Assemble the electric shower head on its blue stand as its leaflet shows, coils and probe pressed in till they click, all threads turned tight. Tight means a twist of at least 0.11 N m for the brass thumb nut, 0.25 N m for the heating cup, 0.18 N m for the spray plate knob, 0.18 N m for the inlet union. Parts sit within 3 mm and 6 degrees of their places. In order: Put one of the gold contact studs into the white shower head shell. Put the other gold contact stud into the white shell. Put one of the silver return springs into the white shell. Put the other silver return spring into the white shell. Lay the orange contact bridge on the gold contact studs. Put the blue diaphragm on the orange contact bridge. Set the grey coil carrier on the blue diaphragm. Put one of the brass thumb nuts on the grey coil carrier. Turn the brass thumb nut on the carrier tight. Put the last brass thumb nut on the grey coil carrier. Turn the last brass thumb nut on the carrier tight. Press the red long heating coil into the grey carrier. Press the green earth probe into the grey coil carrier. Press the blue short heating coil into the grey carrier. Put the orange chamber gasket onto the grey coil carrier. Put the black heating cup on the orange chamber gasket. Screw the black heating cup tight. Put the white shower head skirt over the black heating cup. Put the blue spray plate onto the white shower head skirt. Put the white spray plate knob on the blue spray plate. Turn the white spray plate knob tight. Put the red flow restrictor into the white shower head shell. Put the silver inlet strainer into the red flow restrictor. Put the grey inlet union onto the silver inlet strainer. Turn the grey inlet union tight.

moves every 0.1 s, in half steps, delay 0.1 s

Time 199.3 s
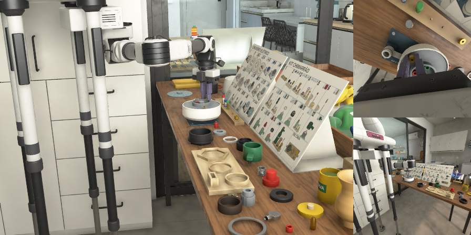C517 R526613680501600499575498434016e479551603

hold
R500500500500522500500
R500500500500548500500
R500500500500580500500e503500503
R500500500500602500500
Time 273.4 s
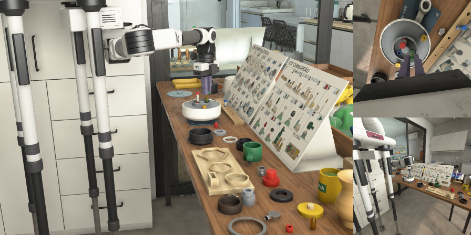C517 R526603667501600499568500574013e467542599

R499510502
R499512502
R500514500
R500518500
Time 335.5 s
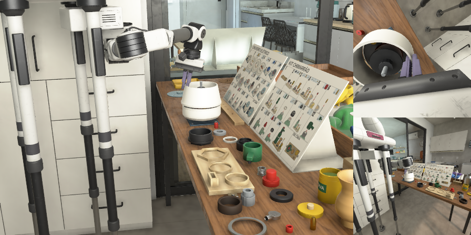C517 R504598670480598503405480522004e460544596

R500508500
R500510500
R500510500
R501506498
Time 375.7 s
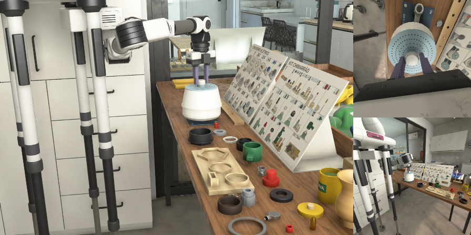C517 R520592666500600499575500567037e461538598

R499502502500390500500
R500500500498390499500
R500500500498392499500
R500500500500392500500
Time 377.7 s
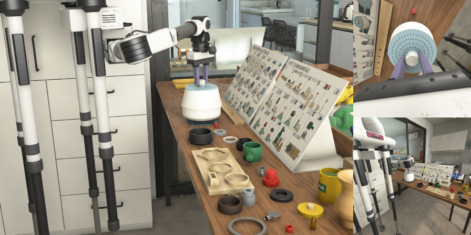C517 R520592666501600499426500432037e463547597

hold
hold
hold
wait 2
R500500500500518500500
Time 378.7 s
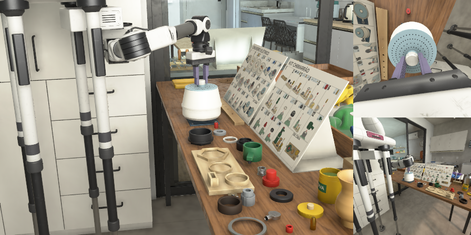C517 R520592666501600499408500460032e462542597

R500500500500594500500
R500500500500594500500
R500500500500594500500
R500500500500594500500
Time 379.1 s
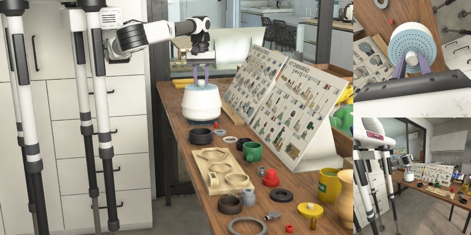C517 R520592666501600499403501525032e460535598

R500500500500594500500
R500500500500588500500
R500500500500578500500e497488503
R500500500500564500500e501510496
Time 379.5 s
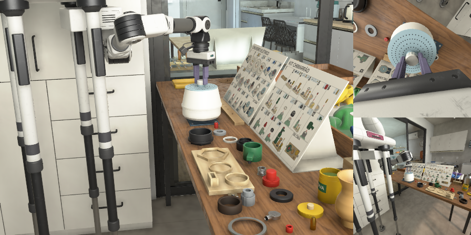C517 R520592666501600499436501577032e459529600

R500500500500550500500
R500500500500538500500
R500500500500530500500
R500500500500520500500
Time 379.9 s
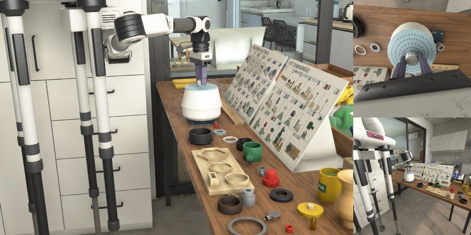C517 R520592666501600499464501593032e459529600

hold
hold
R500500500500502500510
R500500500500502500508
hold
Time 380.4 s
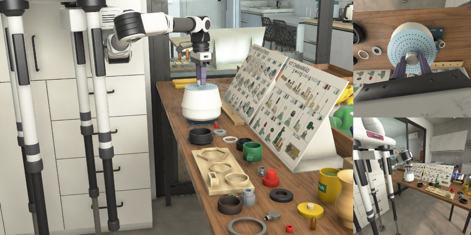C517 R520592666501600499469501595032e459529600

hold
hold
hold
hold
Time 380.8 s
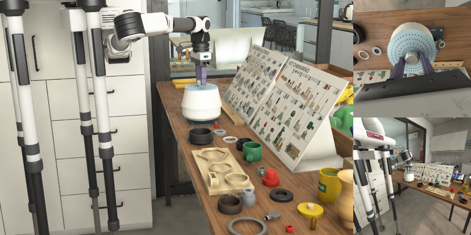C517 R520592666501600499470501595040e459529600

hold
R501482498
R501464498500496500500
R503460492500486500500
R506468487500472500488
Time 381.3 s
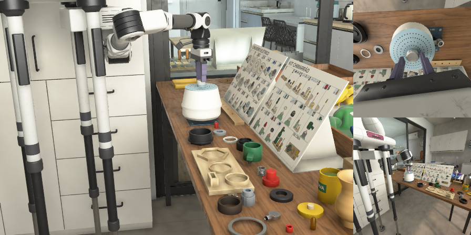C517 R520587666501600499466501594040e458527600

R508482482500464500500
R509494480500462500500
R508502482500460500500
R511502481500460500500
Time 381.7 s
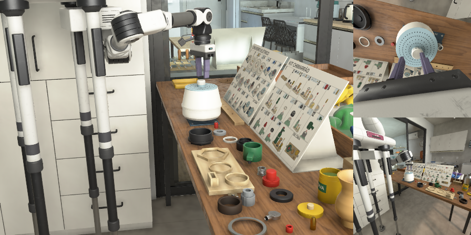C517 R522584662501600499443501582028e457531599

R511502481498460499500
R508502482498460499500
R508502482500460500500
R508500482500462500500
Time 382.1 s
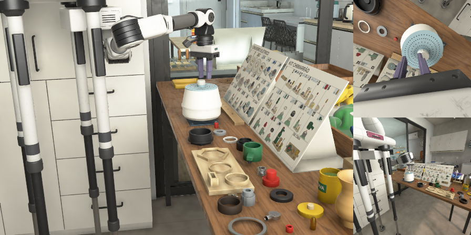C517 R524585658501600499422501562028e457535597

R509502480500462500500
R509502480500460500500
R509504480500460500500
R508504482498460499500
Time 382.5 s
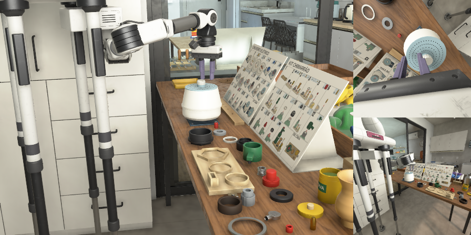C517 R526585654501600499408501538028e457539596

R508506482498460499500
R510508482500460500500
R509508480500462500500
R509508480500462500500
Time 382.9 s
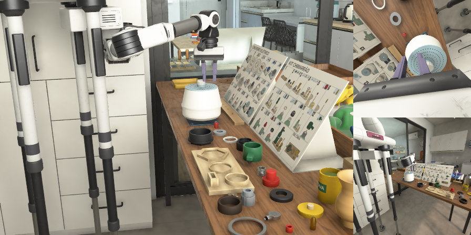C517 R528587651501600499401501511028e457543596

R509508480500462500500
R508508482500460500500e494502498
R508508482498460499500e491482501
R509506480498460499500e492490499
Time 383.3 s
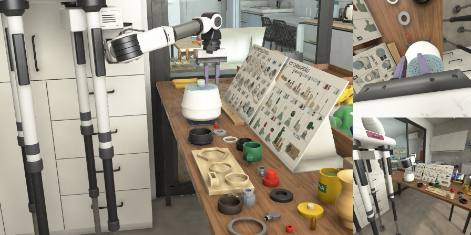C517 R530588647501600499401501483028e456544595

R509506480500460500500e498504499
R510508482500460500500
R508510482500462500500
R508516482500462500500
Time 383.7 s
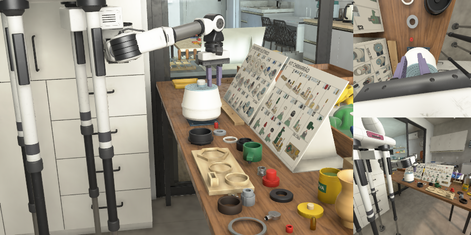C517 R532590642501600499411501454028e455546595

R508544484500466500500
R506576487498472499500
R502600494500484500500
R500608500500494500500
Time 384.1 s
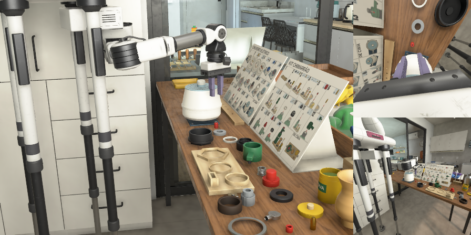C517 R533603640501600499420500440028e455554594

R499600502
R499584502
R500554500
R500530500
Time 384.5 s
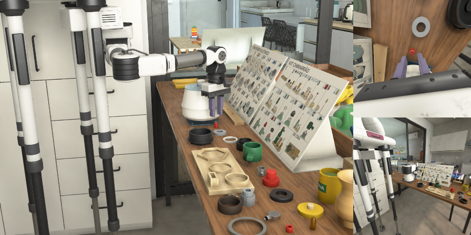C517 R533620640501600499420500440028e455562594

R500512500
hold
hold
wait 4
R501500498505500504500
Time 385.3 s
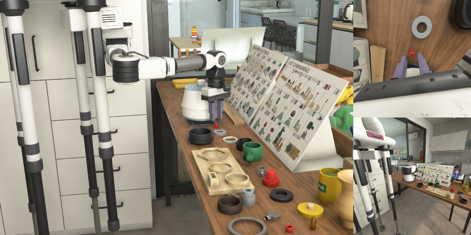C517 R533622640501600499420500440028e455563594

R501500498512500508500
R503500497519500513500
R504500495523500519500
R504500495527500520500
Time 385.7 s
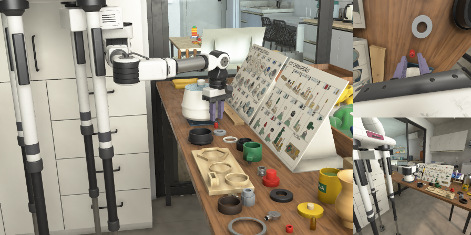C517 R533622639494599508420500440028e456565594

R504498495529500521500
R504498495523500519500
R503498497518500515500
R503500499512500508500
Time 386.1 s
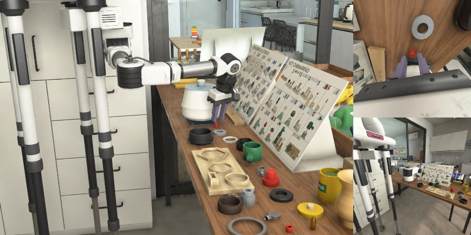C517 R534621638481595526420500440028e460568595

R501500498507500505500
hold
hold
hold
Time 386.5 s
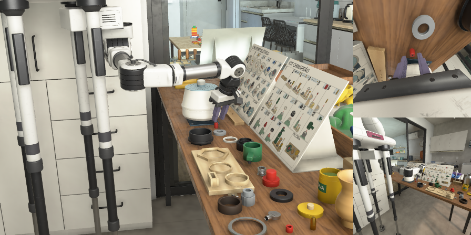C517 R534621638478593530420500440028e460569596

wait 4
R505484493
R508468490
R508452490500496500500
R503450497500490500500e511464500
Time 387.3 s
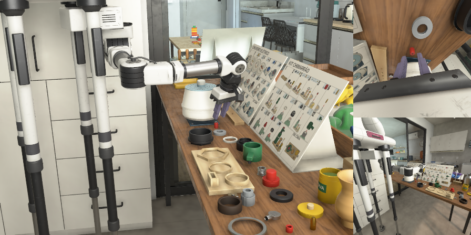C517 R535616637478593530421500439028e461566596

R499472504500480500500e514458503
R494502511501472503500e520474505
R494532511501478503500e517502506
R496556505499488502500
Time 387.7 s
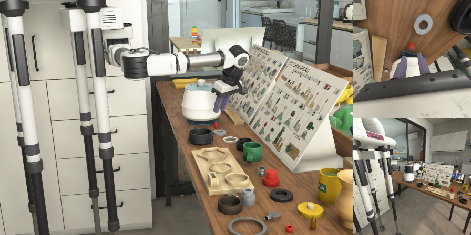C517 R535615638472592526431500428028e464562596

R499544502
R499530502
R500510500
hold
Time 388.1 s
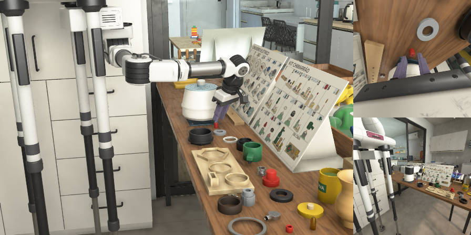C517 R535622639472592525432499427028e465565597

hold
R500500500
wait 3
R497512503501500498500
R491524507
R491526507
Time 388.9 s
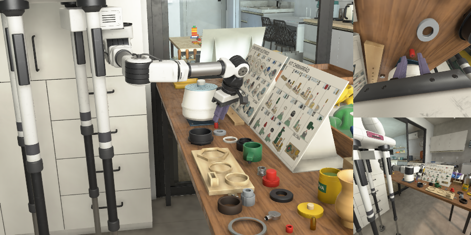C517 R534624639472593525432500427028e464566596

R494518506
R497510503
hold
hold
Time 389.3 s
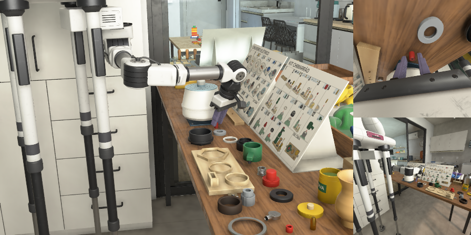C517 R533626640473593525432500427028e463567596

R500500500502500501480
hold
hold
hold
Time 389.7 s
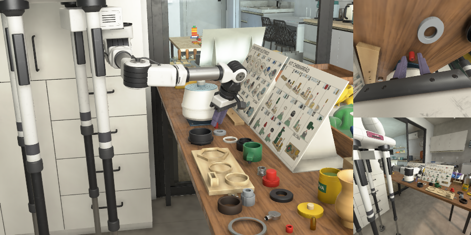C517 R533626640472592526432500427026e463568596

hold
hold
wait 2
R500484500
R500462500
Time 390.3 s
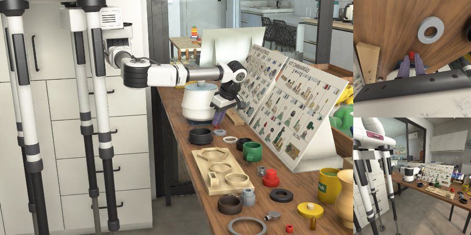C517 R533626640472592526432500427015e463567596

R501432498
R501410498
R499396504500496500500
R495394513500490500500e507414505
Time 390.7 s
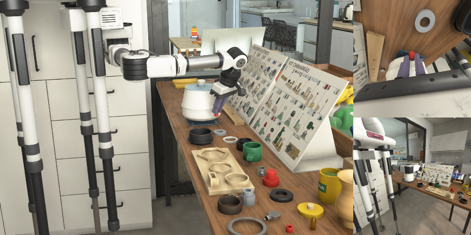C517 R533606640472593526433501425015e463559596

R491396526499480502500e512392513
R486402540499470502500e518392521
R485420550502464501500e524432521
R484438552502462501500e527456520
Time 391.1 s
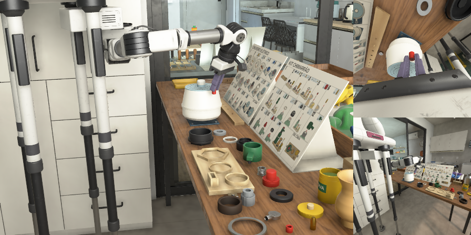C517 R530589648468593520448500415015e466540599

R484458554501462503500e524454521
R484470554499462502500e529450527
R484476554500462500500e530466523
R484482554500462500500e531486519
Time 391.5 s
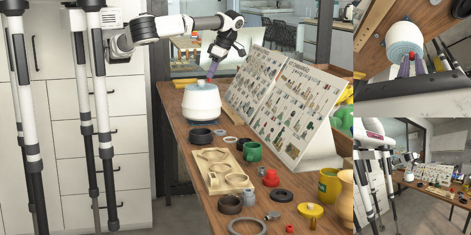C517 R527582659463592510473500404015e472531604

R484488552500462500500e536496519
R486496552500462500500e537496521
R486500552500462500500
R484504552499462502500
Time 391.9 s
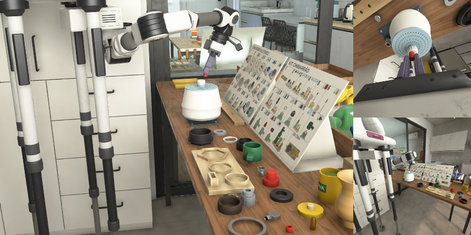C517 R524581669462592500499499400015e479530608

R485508554499462502500
R485516554502462501500
R485522554502462501500
R486526552500462500500e546508531
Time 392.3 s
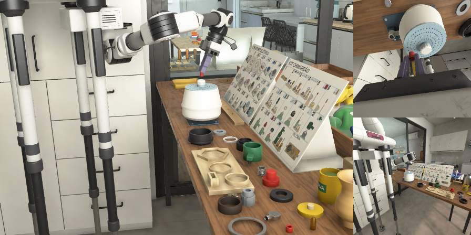C517 R520584680462592489526500404015e488532613

R486534552500462500500e548506538
R486548552500462500500e549518536
R487570550500464500500e551536535
R489586545500468500500e550544534
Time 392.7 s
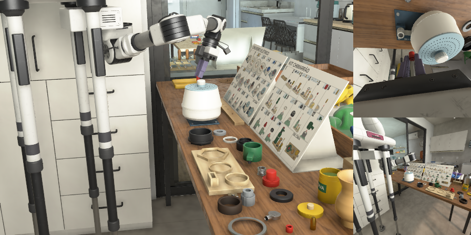C517 R518593691466592479551499414015e498536621

R491586533500478500500
R495574520503486499500
R497550508
R499528502
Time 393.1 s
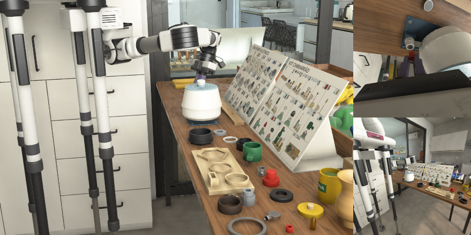C517 R517608695469592476561499420015e504544625

R500512500500500500500
R500504500
hold
hold
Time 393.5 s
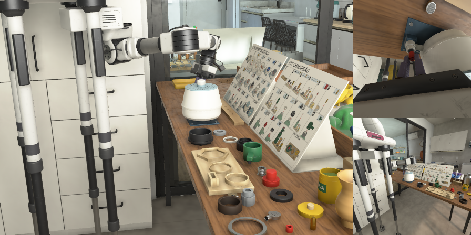C517 R516610695469592476561499420015e504545625

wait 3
R500502500
R499508502
R501512503501500498500
R501512503
R500510500
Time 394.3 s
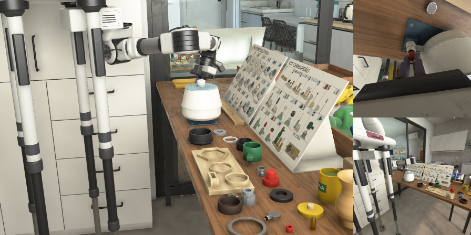C517 R517612696470592476561499420015e505546625

R498512499
R500512500
R500512500
R500508500
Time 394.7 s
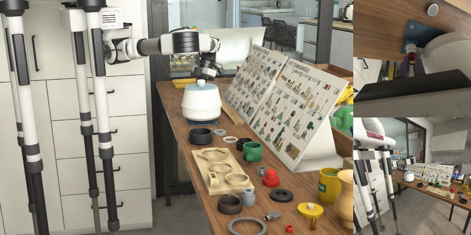C517 R517614696470592476561499420015e505547625

hold
hold
R500500500500500500510
R500500500500500500509
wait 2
